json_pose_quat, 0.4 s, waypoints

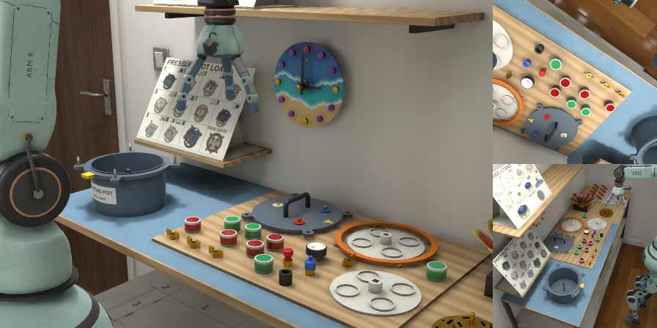R 381 -79 427, 0 0 -100, 0 100 0, 142, tips 0 -82 147, 71 41 147, -71 41 147. Base. Camera -490 -876 658, 73 62 -29, 64 -77 0
{"arm": {"position": [0.381, -0.079, 0.427], "rotation": [0.001, 0.000, 1.000, 0.000], "gripper": 0.142, "thumb": [0.000, -0.082, 0.147], "index": [0.071, 0.041, 0.147], "middle": [-0.071, 0.041, 0.147]}, "base": [0.000, 0.000, 0.000]}

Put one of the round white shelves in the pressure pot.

{"arm": {"position": [0.382, -0.079, 0.427], "rotation": [0.000, 0.000, 1.000, 0.000]}, "base": [0.059, 0.062, -0.024]}
